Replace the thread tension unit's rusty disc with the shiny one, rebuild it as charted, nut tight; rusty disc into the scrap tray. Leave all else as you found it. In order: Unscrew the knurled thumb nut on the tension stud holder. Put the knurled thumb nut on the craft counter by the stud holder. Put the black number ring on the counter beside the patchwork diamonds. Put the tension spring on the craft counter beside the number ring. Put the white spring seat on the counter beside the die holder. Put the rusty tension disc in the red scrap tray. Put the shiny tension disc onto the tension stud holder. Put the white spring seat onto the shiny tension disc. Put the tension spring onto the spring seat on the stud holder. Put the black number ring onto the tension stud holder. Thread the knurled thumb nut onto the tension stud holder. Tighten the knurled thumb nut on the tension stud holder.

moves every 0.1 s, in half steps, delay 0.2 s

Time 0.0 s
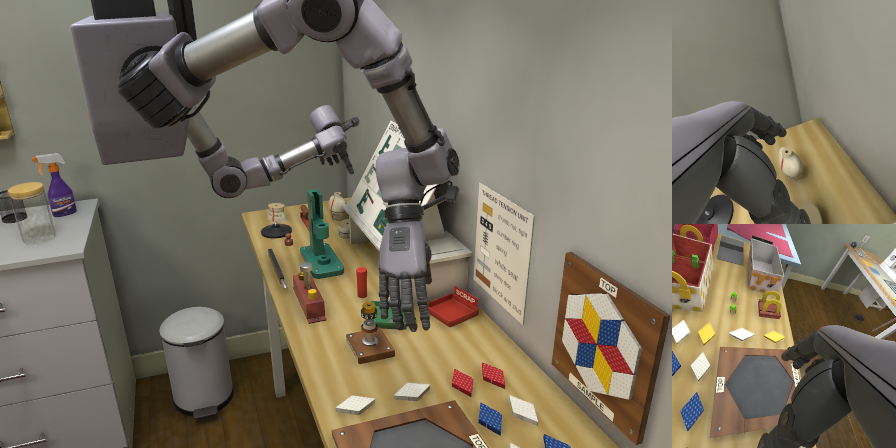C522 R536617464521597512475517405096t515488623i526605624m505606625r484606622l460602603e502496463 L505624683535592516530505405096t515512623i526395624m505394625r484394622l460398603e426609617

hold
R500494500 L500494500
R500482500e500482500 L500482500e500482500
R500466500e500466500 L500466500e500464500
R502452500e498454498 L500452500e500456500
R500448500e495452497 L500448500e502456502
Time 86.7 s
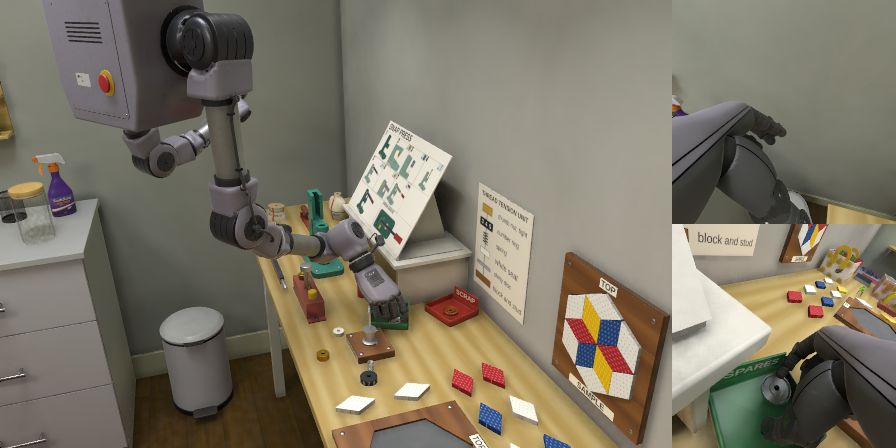C522 R530679549517598510553500415029t515516624i523576625m505543574r489540566l473538560e451601517 L407609717520592533578505438096t515512623i526395624m505394625r484394622l460398603e380594618

R490500510
R491502508
Ri500500501
R498500502
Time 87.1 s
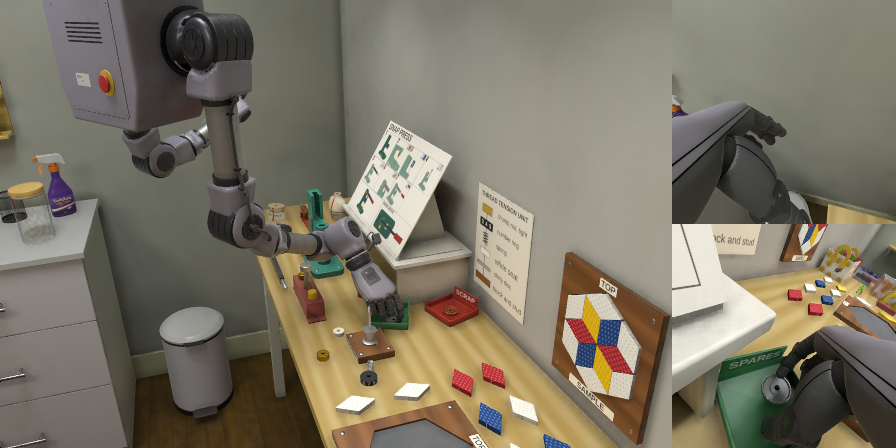C522 R528679552517598510553500415029t515516624i523577625m505543574r489540566l473538560e450601519 L407609717520592533578505438096t515512623i526395624m505394625r484394622l460398603e380594618

hold
hold
R500496500500494500500t500502500i500496500
R502492498500488500500t500505500i500495499
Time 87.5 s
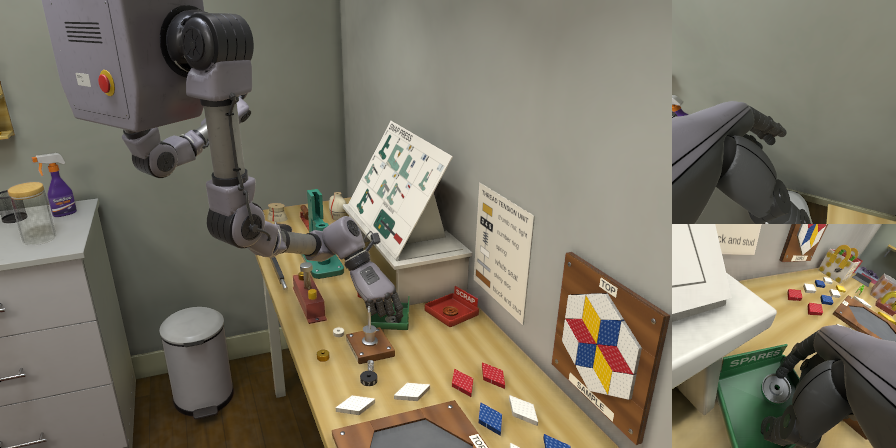C522 R527679552517598510553500415029t515516624i523577626m505543574r489540566l473538560e449601519 L407609717520592533578505438096t515512623i526395624m505394625r484394622l460398603e380594618

R502492498498482502500i500493499m500500499l500500499
R504494497496476503500t500509499i499490498m500500497r500500498l500500497
R504496497496472501500t500501500i500501500m500501500r500500501l500500499
R503498495496472501500i500503500m500500501r500500501l500500501
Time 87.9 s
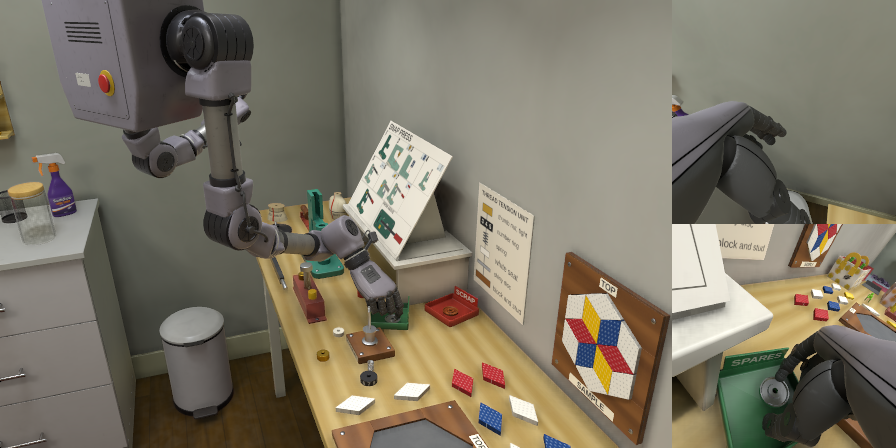C522 R528678552516598511559499419023t515520624i523572626m505543574r489540566l473538560e448601517 L407609717520592533578505438096t515512623i526395624m505394625r484394622l460398603e380594618

R506498497496472501500
R506498499496472501500
R504500497496472501500
R502500498496472501500
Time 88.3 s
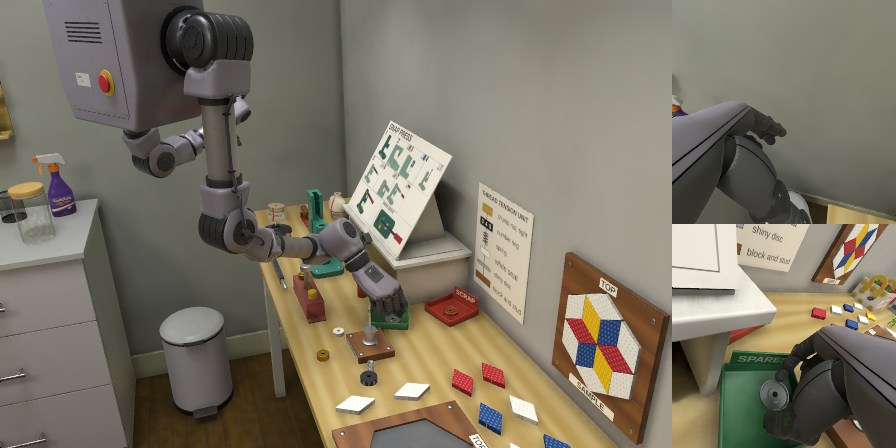C522 R529677551512599511576497436021t515521624i523571625m505543574r489540566l473538560e447601513 L407609717520592533578505438096t515512623i526395624m505394625r484394622l460398603e380594618

R502500498496472501500
R504500499498472500500
R504500497498472500500
R504500497496472501500
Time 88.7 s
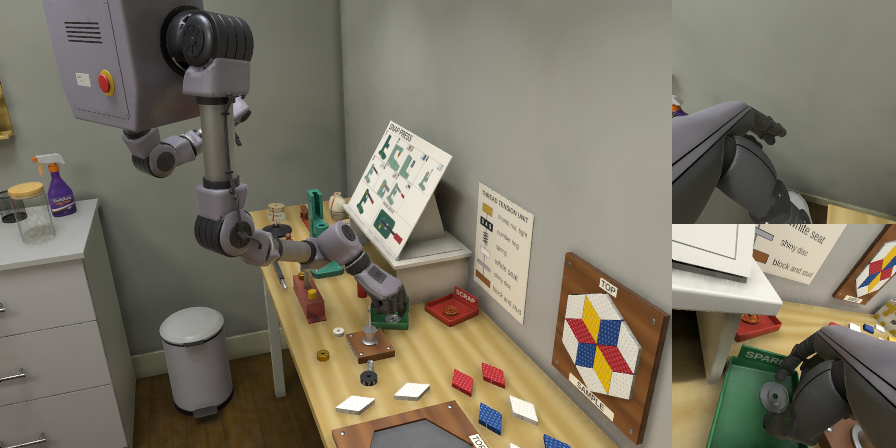C522 R529677551509599510588496453021t515521624i523572625m505543574r489540566l473538560e446600508 L407609717520592533578505438096t515512623i526395624m505394625r484394622l460398603e380594618

R504500499496474501500
R504500499496472501500
R504500497496472501500
R502500498496472503500
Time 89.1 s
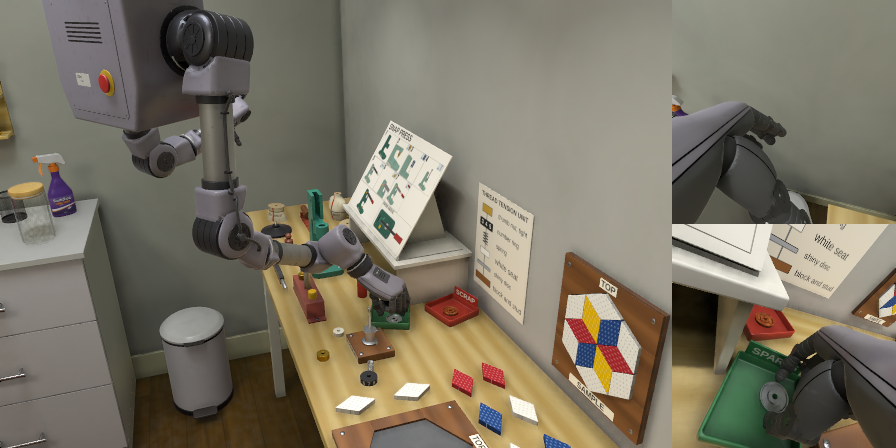C522 R530677551507599509595496470021t515521624i523571625m505543574r489540566l473538560e446600504 L407609717520592533578505438096t515512623i526395624m505394625r484394622l460398603e380594618

R502500500496472503500
R504502499496472501500
R502502500496474501500
R502502500496472501500
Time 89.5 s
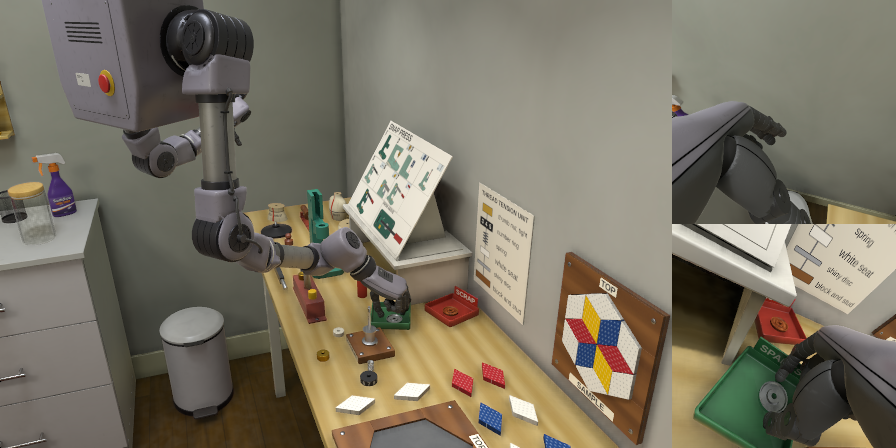C522 R530677550504600507600497491021t515521624i523571625m505543574r489540566l473538560e447599499 L407609717520592533578505438096t515512623i526395624m505394625r484394622l460398603e380594618

R504502499498472500500
R504502499496472501500
R502502500496472501500
R502502502496472503500
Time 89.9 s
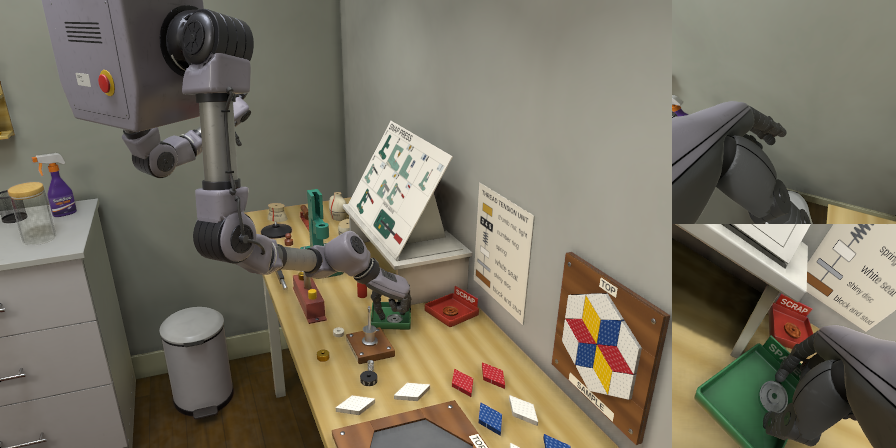C522 R531678550503600505599497512021t515521624i523571625m505543574r489540566l473538560e448598496 L407609717520592533578505438096t515512623i526395624m505394625r484394622l460398603e380594618

R502502500496472503500
R502502500496474501500
R500506500496476501500
R500506500498478500500
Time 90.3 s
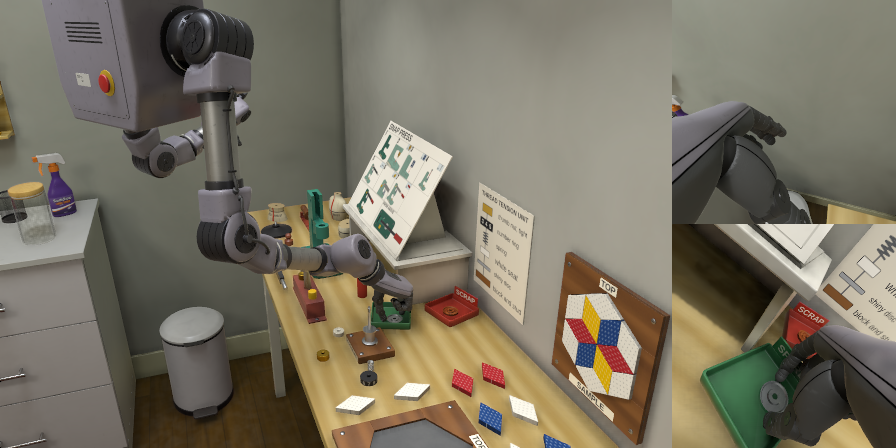C522 R531678550501600502594499535021t515521624i523572625m505543574r489540566l473538560e450597494 L407609717520592533578505438096t515512623i526395624m505394625r484394622l460398603e380594618

hold
R500502500500496502500
Ri500501501
hold
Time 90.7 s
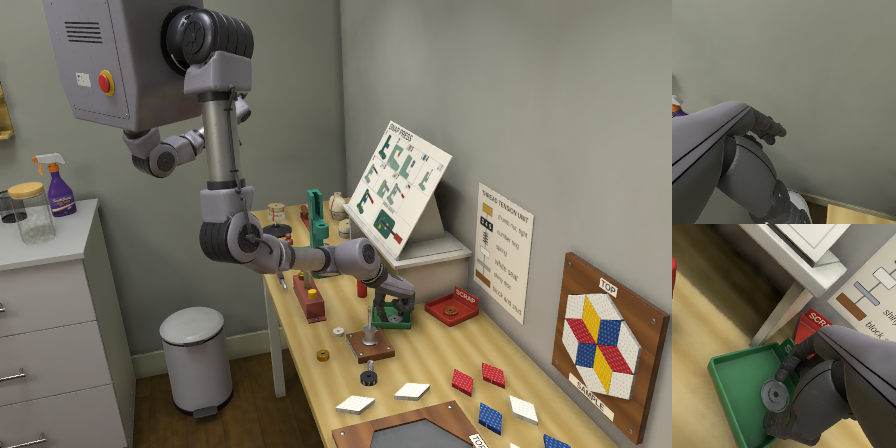C522 R531679550500600501589499546021t515521624i523571625m505543574r489540566l473538560e452597492 L407609717520592533578505438096t515512623i526395624m505394625r484394622l460398603e380594618

hold
hold
hold
Rt500502500i500497500
Rt500505500i500493500
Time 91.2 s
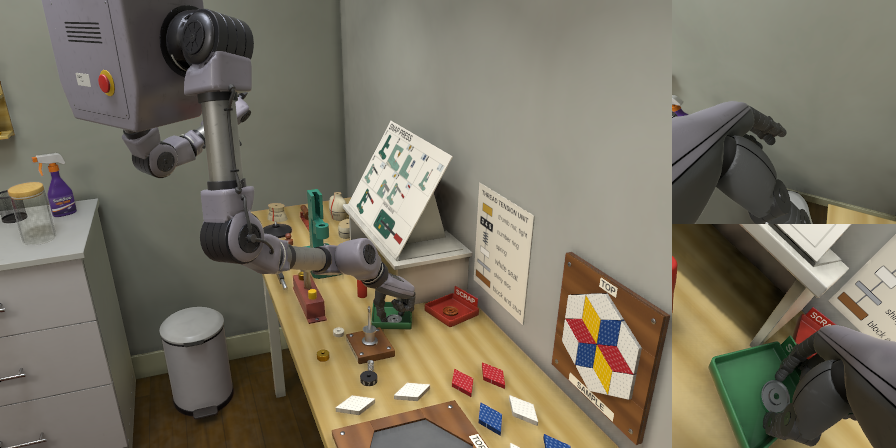C522 R531679550500600501589500546022t515521624i523573626m505543574r489540566l473538560e452597492 L407609717520592533578505438096t515512623i526395624m505394625r484394622l460398603e380594618

hold
Rt500501500i500498499
Rt500507498i499491497m500500499r500500499l500500499
Rm500500498r500500498l500500498
Rt501508499m500500497r500500497
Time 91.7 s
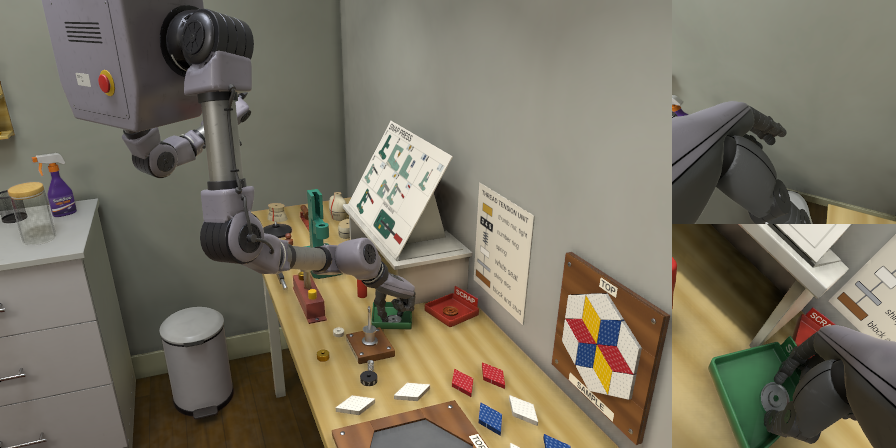C522 R531679550500600501589500546018t515523625i522569626m505543574r489540566l473538560e452597492 L407609717520592533578505438096t515512623i526395624m505394625r484394622l460398603e380594618

Rt501505499i500495499m500500497l500500498
R500500498t501505499i500495499r500500498l500501498
Rt501506499i500493499m500500498r500501498
R500498500t501507499i500492498m500500498r500501498l500501498
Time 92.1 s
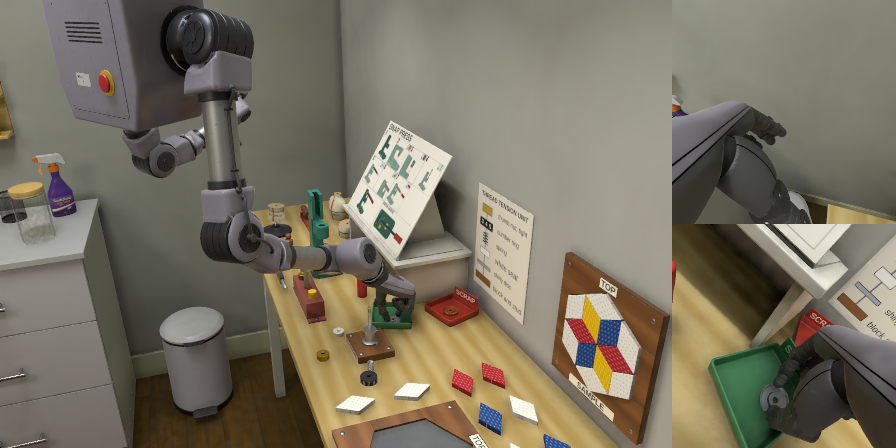C522 R531679550500600501589500546010t515528624i522563624m505543571r489540563l473538558e452597492 L407609717520592533578505438096t515512623i526395624m505394625r484394622l460398603e380594618

R498496500t501508498i500491497m500500498
R500494500t501510497i499491496m500500498r500500498
R500486500t501511497i499490496l500500499
R500476500t501512497i499489496m500501498
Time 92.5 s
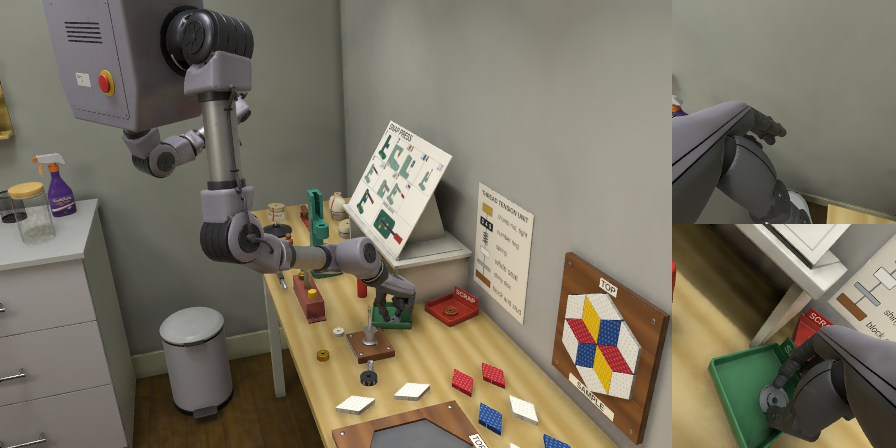C522 R531679550500600501589500546010t515528624i522562625m505543569r488541561l473539555e452597492 L407609717520592533578505438096t515512623i526395624m505394625r484394622l460398603e380594618

R500466498t501513496i499487495r500500499l500500499
R497458494t502515496i499486495l500500499
R489446482500504500500
R480434467500510500500t502517495i499484494m500500499r500501499l500501499
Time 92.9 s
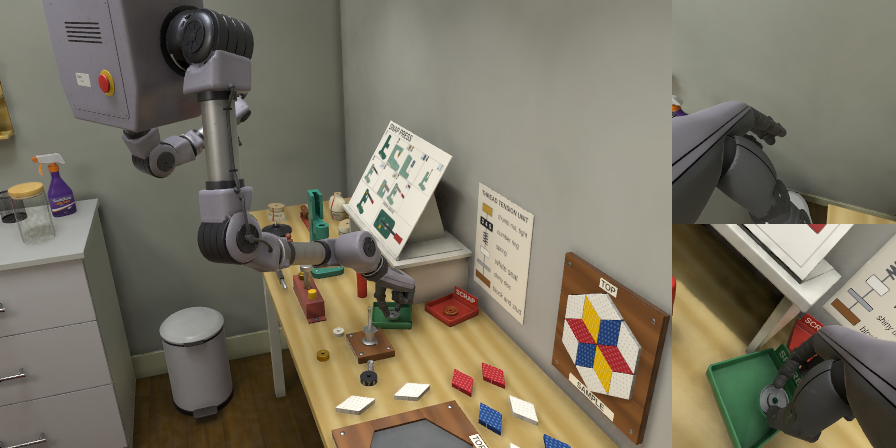C522 R531674550500600501589500546010t515528624i522562624m505544566r488541559l473539554e452596489 L407609717520592533578505438096t515512623i526395624m505394625r484394622l460398603e380594618

R471432450498514500500
R465436441500516500500t502519494i498482493m500500498r500501498l500501499
R460440434500518500500
R460450432500516500500t503521493i498480492m500500498l500500499
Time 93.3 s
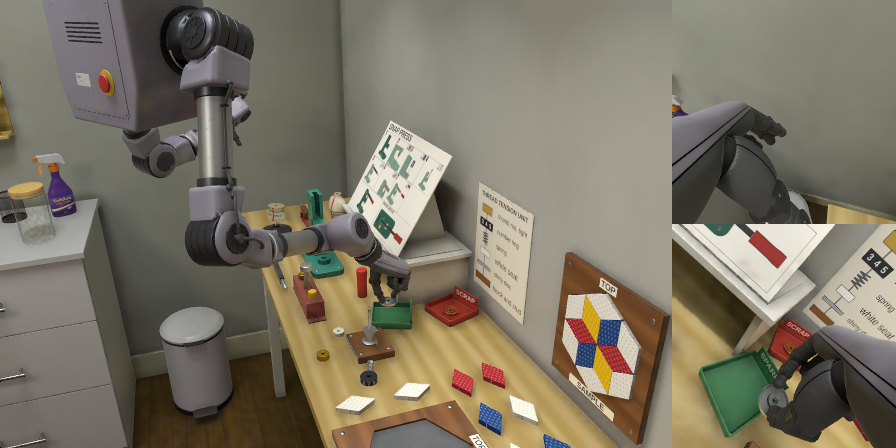C522 R528662545500600500591500542010t515528624i522562625m505544566r488542559l472539553e449591478 L407609717520592533578505438096t515512623i526395624m505394625r484394622l460398603e380594618

R463464438500512500500
R468480447500508500500
R478498465
R489514482
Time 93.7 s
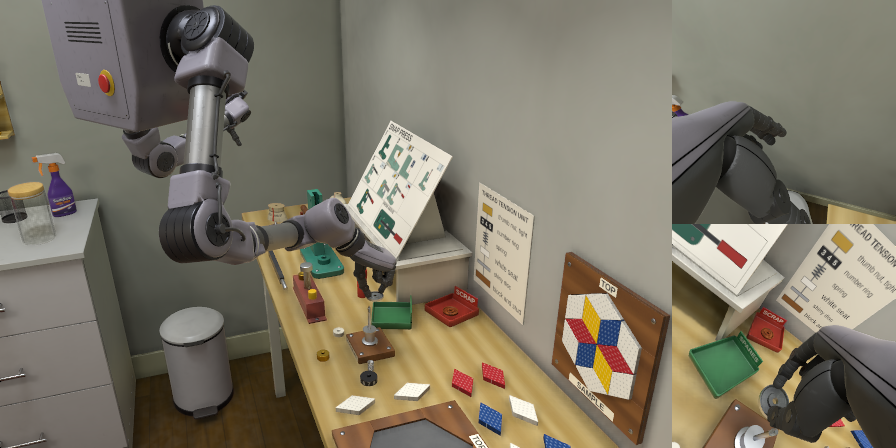C522 R520650531500600500595500531010t514528624i522562625m505544564r488542557l472540552e445580461 L407609717520592533578505438096t515512623i526395624m505394625r484394622l460398603e380594618

R497514494
hold
hold
hold
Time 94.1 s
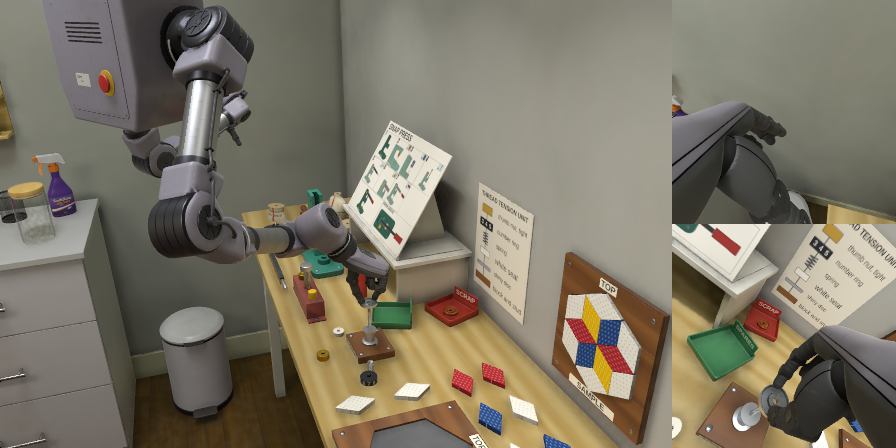C522 R516651524500600501596500528010t514528624i522562625m505544563r488542557l472540552e443576457 L407609717520592533578505438096t515512623i526395624m505394625r484394622l460398603e380594618

R500506502
R502510502
R500514502
R500516500
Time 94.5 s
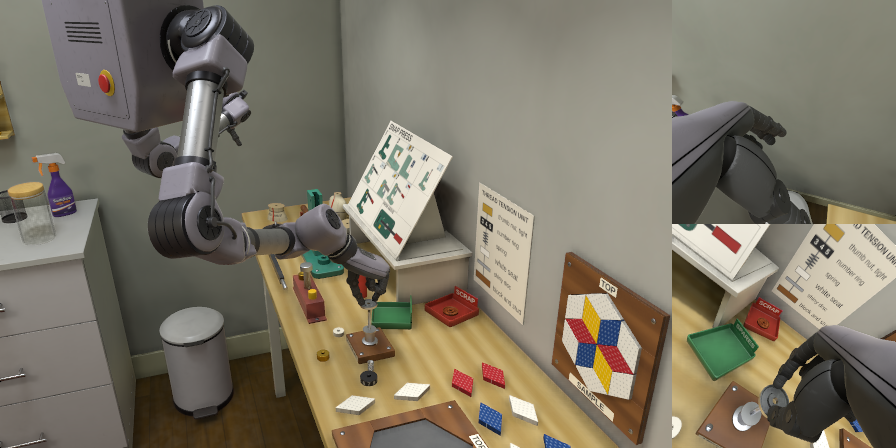C522 R516652524500600500596500528010t514528624i522562625m505544563r488542557l472540552e443576457 L407609717520592533578505438096t515512623i526395624m505394625r484394622l460398603e380594618

R500526500
R500536500
R500542502
R500542500
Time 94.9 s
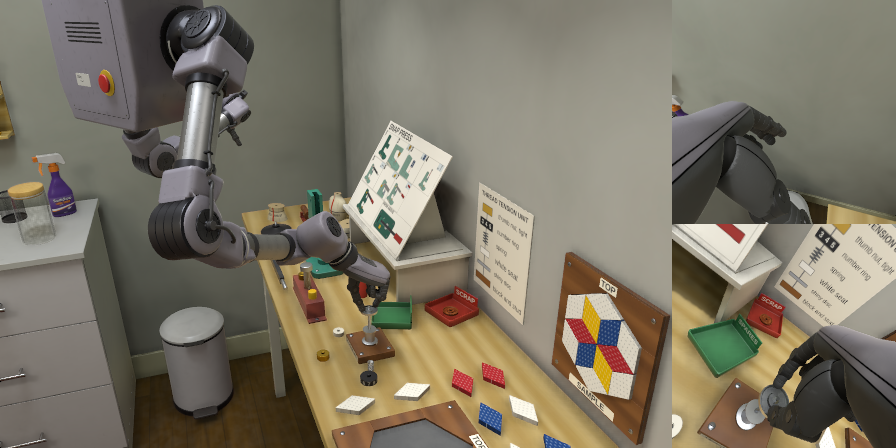C522 R516656524500600500596500528010t514528624i522562625m505544563r488542557l472540552e442578460 L407609717520592533578505438096t515512623i526395624m505394625r484394622l460398603e380594618

R500538500
R500532500
R500518500
hold
